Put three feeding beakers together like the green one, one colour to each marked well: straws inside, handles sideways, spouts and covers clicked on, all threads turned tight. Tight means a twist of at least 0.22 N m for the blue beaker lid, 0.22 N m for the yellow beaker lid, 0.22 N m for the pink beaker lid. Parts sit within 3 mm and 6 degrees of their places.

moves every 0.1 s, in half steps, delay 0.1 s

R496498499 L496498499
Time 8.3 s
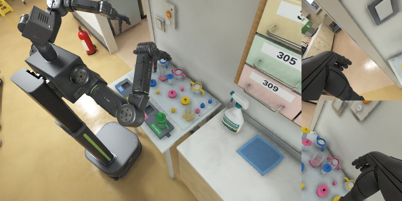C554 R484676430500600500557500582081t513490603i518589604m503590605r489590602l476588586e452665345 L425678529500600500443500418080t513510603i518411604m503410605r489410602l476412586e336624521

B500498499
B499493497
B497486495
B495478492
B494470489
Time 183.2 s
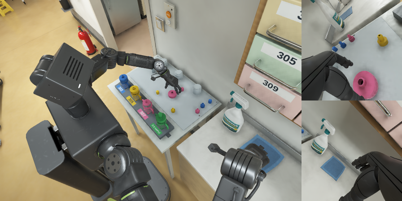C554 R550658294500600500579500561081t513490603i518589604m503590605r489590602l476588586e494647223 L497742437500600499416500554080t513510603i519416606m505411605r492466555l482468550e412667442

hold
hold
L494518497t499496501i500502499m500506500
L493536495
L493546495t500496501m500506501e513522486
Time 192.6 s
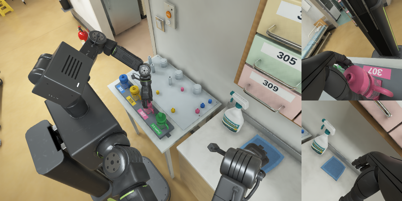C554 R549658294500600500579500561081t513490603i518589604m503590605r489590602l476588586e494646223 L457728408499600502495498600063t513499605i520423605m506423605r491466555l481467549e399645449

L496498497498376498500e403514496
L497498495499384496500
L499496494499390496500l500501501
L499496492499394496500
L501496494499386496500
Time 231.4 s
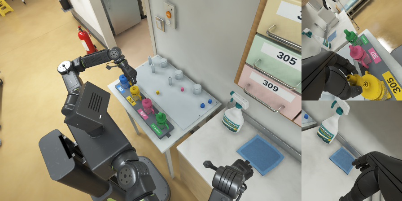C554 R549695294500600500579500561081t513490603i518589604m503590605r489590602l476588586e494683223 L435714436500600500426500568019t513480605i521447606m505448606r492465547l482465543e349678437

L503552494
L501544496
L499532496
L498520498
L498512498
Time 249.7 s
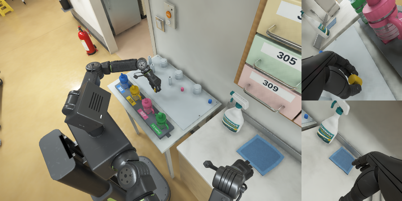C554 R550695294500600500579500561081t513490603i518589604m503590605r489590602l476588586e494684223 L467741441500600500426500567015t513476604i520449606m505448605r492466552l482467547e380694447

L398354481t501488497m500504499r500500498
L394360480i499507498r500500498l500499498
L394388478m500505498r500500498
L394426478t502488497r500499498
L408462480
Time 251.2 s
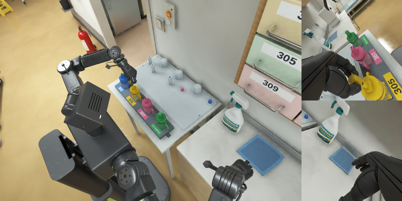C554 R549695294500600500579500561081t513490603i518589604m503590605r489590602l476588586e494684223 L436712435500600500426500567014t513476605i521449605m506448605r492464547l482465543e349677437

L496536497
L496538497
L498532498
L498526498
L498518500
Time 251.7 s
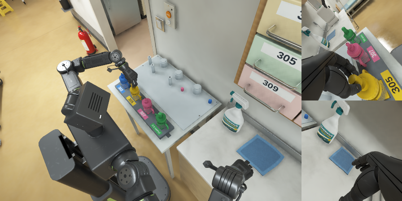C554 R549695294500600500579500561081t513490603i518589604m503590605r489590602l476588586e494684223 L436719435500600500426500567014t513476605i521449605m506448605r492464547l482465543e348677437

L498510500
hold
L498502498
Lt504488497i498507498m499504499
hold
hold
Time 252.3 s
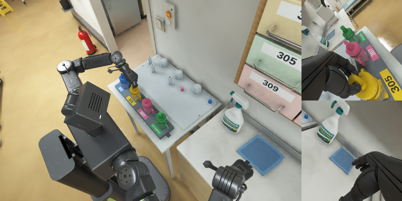C554 R549695294500600500579500561081t513490603i518589604m503590605r489590602l476588586e494683223 L436720435500600500426500567014t513476605i521449605m506448605r492464547l482465543e348677437

Lt501494498i499504499m500502499
Lt499500500i500501500m501500500
Lt499501500i500499500m501499500
L498498500t499501500i500499500m500498500
L498484500t500502500i500498500m500497500
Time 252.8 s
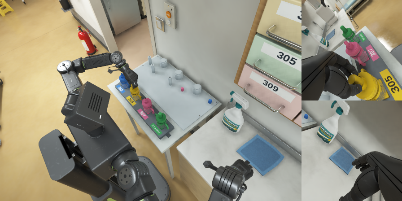C554 R549695294500600500579500561081t513490603i518589604m503590605r489590602l476588586e494683223 L436720435500600500426500567017t513478605i520448606m506448605r492464547l482465543e348677437

L498466500t500502500i500497500m500496500
L501456496t500507500i500490500m500491500r500500502l500500501
L505458493t500506500r500501503l500502505
L515472482r500502506l500501504
L524486476l500501502
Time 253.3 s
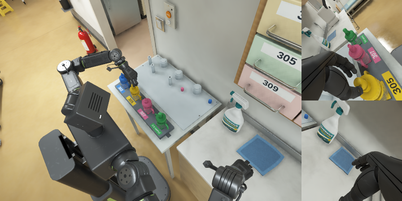C554 R549695294500600500579500561081t513490603i518589604m503590605r489590602l476588586e494684223 L436715435500600500426500567031t513483605i520440606m505439605r492464549l482466544e349677437

L524502476r500500503l501501502
L517514483r500500502l501501502
L508522489l501501502
L501526494r500500502
L498528498l500500501
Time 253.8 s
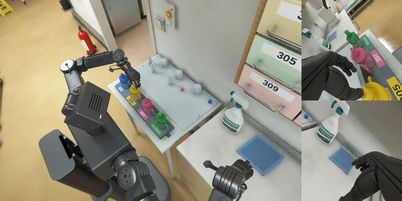C554 R549695294500600500579500561081t513490603i518589604m503590605r489590602l476588586e494684223 L440715431500600500426500567035t513485605i520437606m505437605r492466554l482468549e352679439

L498534500t499498500r500500501
L500532502
L499530504t501496500
hold
Lt502494501
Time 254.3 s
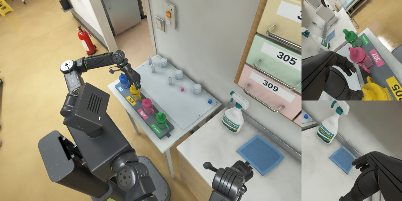C554 R549695293500600501579499561081t513490603i518589604m503590605r489590602l476588586e494683223 L440716430499600502426498567037t511488604i520437606m505437605r492466555l482468550e353679439

hold
Lt502494501
L499520504t502501502i500493500m500493501
L499504504t502503502i500492500m500492501
L501488504t503504501m500493500
L501474504t503505501
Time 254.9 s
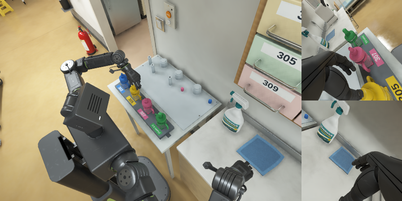C554 R549695293500600501579499561081t513490603i518589604m503590605r489590602l476588586e494684223 L440716430498600503426497567042t512487605i520432606m505432606r492466555l482468550e353679439

L515468507t502505500
L541474507t499503500e547508524
L573486512t498501499e579516538
L602496519e604518544
L618498524e623522541
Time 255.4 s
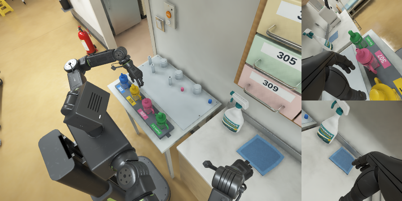C554 R549694294500600500579500561081t513490603i518589604m503590605r489590602l476588586e494683223 L446712432500600500426500568050t514492605i520430606m505429605r492466555l482468550e359680442

L626498523e630520534
L626498521e629504526
L626500521e627486517
L626510523e626484509
L627524526502500498500e624490501
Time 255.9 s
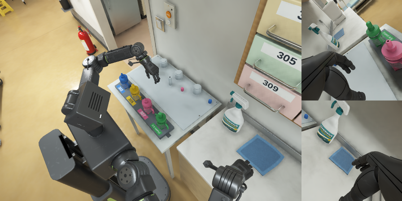C554 R549695294500600500579500561081t513490603i518589604m503590605r489590602l476588586e494683223 L471712437499600499426500568050t513492605i520429606m505429605r492466555l482468550e384683449

L627558526
L627596526
L626624525
L624642525
L606630520
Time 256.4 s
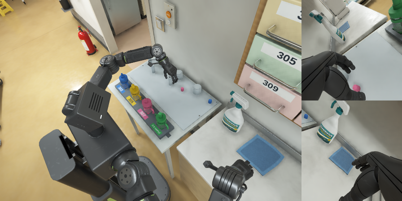C554 R550695294500600500579500561081t513490603i518589604m503590605r489590602l476588586e494684223 L497724442499600499427500568050t513492605i520429606m505429605r492466555l482468550e410686447

L581602514
L547566508
L522534504
hold
hold
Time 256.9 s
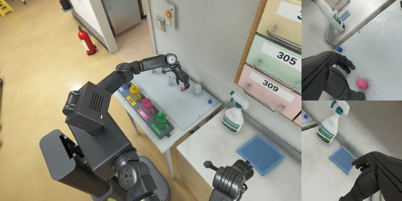C554 R550695294500600500579500561081t513490603i518589604m503590605r489590602l476588586e494684223 L513743445499600499427500568050t513492605i520429606m505429605r492466555l482468550e429694438

hold
hold
L498516500t500495500i500504500m500505500
L498530498
L498538498t500495500i500504500m500505500
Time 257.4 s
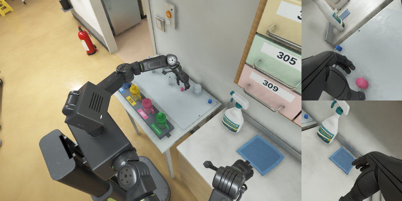C554 R550695294500600500579500561081t513490603i518589604m503590605r489590602l476588586e494684223 L514745445500600500426500568046t513490605i520431606m505431605r492466555l482468550e429694438

L498534500t500496500i500505500m500505500
L496524499t500496500i500506500m500505500
L496514499t500496500i500506500m500505500
Lt500496500i500506500m500505500
Lt500496500i500506500m500505500
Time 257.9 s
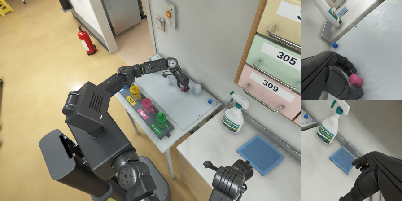C554 R550695294500600500579500561081t513490603i518589604m503590605r489590602l476588586e494684223 L514751445500600500426500568032t513484605i520439606m505439605r492466555l482468550e430698436

Lt500496500i500507500m500505500
Lt500495500i500507500m500505500
Lt500495500i500507500m500505500
Lt500495500i500507500m500505500
Lt500497500m500505500
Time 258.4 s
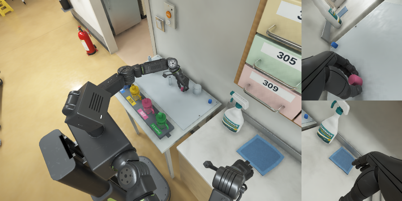C554 R550695294500600500579500561081t513490603i518589604m503590605r489590602l476588586e494684223 L514751445500600500426500568018t513478605i520449606m505447605r492466555l482468550e430698436

Lt500500499i499502499m500505500
Lm500505500
Lt501492498i499506498m500501499
L498498500t501486497i499507498m500501498r500500498l500499499
L496490499l501500498
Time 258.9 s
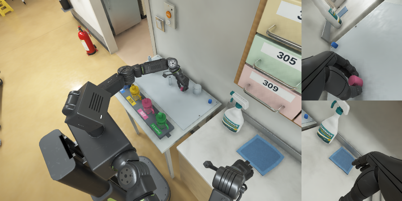C554 R550695294500600500579500561081t513490603i518589604m503590605r489590602l476588586e494684223 L514751445500600500426500568015t513479604i520451606m505450605r492466555l482468550e430698436

L492480497t501488498m500503498r500500497e492484509
L470456483t502490498i498508498m499504498l501500498
L441434464r500500498l500500498
L405414439t502489497m500505498r500500498l500500498
L377406422t502487497i498509497r499500498l500500498
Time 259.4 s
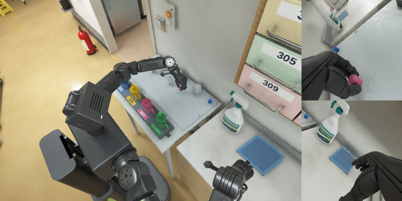C554 R550695294500600500579500561081t513490603i518589604m503590605r489590602l476588586e494684223 L509744442500600501426500568014t512477605i520451606m505449605r492466552l483467546e424694440

L361404411t502486496m500506498r499500498
L354402406r500500498l500499498e355454530
L352402404r500499498e365450518
L352404402r500499498
L354412404
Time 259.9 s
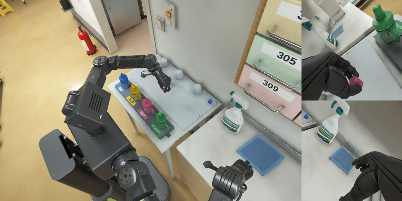C554 R549695294500600500579500561081t513490603i518589604m503590605r489590602l476588586e494684223 L482724424501600501426500567014t512477605i520452606m505449605r492466549l482466544e395686449

L359424409
L385446426
L416470445
L452486470
L478494486
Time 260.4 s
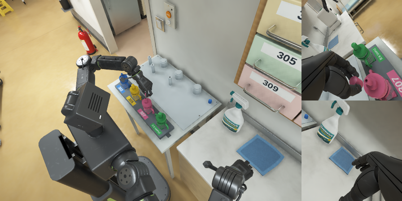C554 R549695294500600500579500561081t513490603i518589604m503590605r489590602l476588586e494684223 L459712409501600501426500567014t513477605i520452606m505449605r492465548l482466544e374680448

L491498494t501488497i499507498m500505498r500499499l500499499
Lt500490498i499506498
hold
hold
L499514496t501489497i499505498
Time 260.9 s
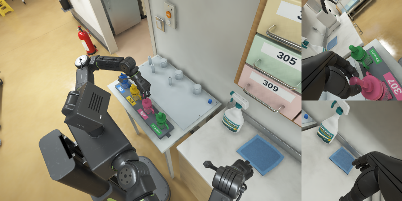C554 R549695294500600500579500561081t513490603i518589604m503590605r489590602l476588586e494684223 L457712407500600500426500568014t512478605i521452606m505449605r492464547l482465543e372679447

L500528490
L500536490
L499536494
L498530498
L498524500
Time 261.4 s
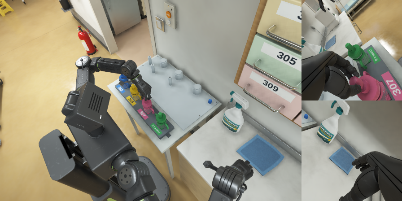C554 R549695294500600500579500561081t513490603i518589604m503590605r489590602l476588586e494684223 L457717406500600500426500568014t512477605i521452606m505449605r492464547l482465543e372681447

L498518500
L498512500
Lt502488497
L498508500t503487497i498505498m500505498
Lt503485496i498506498
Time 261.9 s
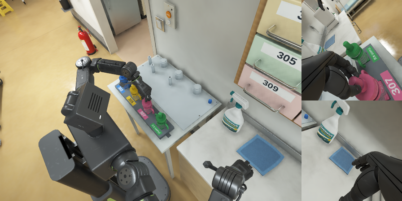C554 R549695294500600500579500561081t513490603i518589604m503590605r489590602l476588586e494683223 L457720406500600500426500568014t512478604i521453606m505450604r492464547l482465543e372682447

hold
hold
L498500500
hold
hold
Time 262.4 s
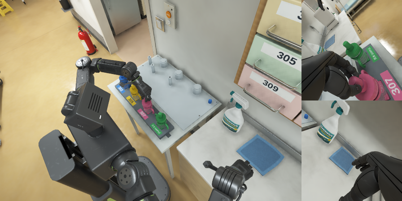C554 R549695294500600500579500561081t513490603i518589604m503590605r489590602l476588586e494683223 L457719406500600500426500568014t512477604i520452606m505450604r492464547l482465543e372682447

hold
L498500500
hold
L498500500
hold
hold
L498500500
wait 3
L498504500t501491498i499504499m500503499
L498508500t500499500i500501500m500501500
Lt500501500i500499500m500499500
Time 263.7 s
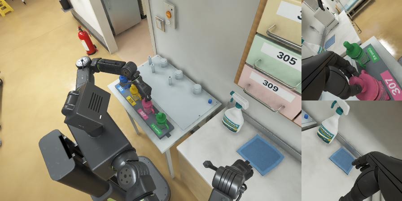C554 R549695294500600500579500561081t513490603i518589604m503590605r489590602l476588586e494684223 L457719406500600500426500568014t513478604i521452606m505449605r492464547l482465543e372682447

L498504500t500501500i500498500m500498500
L498488500t500501500i500497500m500497500
L498468500t500502500i500497500m500497500
L499458496t500507499i500490499m500493500r500500501l500500501
L503460492i499487499m500491500r500501503l500501502
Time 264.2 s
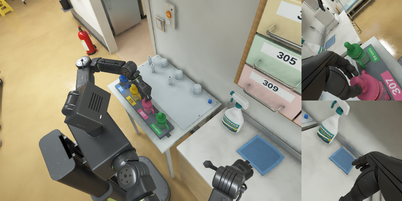C554 R549695294500600500579500561081t513490603i518589604m503590605r489590602l476588586e494684223 L457717406500600500426500568020t512481605i521449606m505446605r492464547l482465543e372682447

L515472486t500504500r500503504l500502505
L523488482t500500501i500495500r500501505
L523502482i500499500l500500503
L516514487t500499500r500500502l501500501
L507522493r500500502l501500501
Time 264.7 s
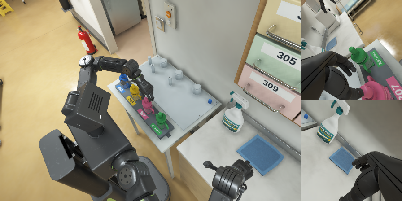C554 R550695294500600500579500561081t513490603i518589604m503590605r489590602l476588586e494684223 L461714403500600500426500568035t512485605i520437605m505438605r492466553l482467548e377681448

L501526496l500500501
L496528499r500500502l500500502
L498534500t500499500
L500532502t501497500
hold
